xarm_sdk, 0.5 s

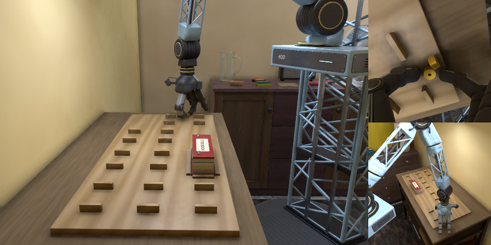R 468 -270 18, 0 0 -100, -80 -60 0, 33, tips 0 -29 157, 30 125 157, 0 27 159, -30 122 159. Base. Camera 1015 879 367, -40 -87 -28, -91 42 0
arm.set_servo_cartesian([467.8, -270.4, 17.8, 179.9, 0.4, -53.3])
arm.set_gripper_position(185)
arm.move_thumb(0.0, -29.4, 157.4)
arm.move_index(30.3, 124.7, 157.0)
arm.move_middle(0.0, 27.0, 159.4)
arm.move_ring(-30.3, 122.2, 159.3)
base.move(0.0, 0.0, 0.0)

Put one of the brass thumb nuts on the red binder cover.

arm.set_servo_cartesian([467.7, -270.4, 15.7, 179.9, 0.4, -53.4])
arm.set_gripper_position(137)
arm.move_thumb(0.0, -24.5, 156.8)
arm.move_index(30.3, 122.7, 159.0)
arm.move_middle(0.0, 20.8, 158.7)
arm.move_ring(-30.3, 123.1, 158.2)
base.move(0.1, 0.0, 0.0)
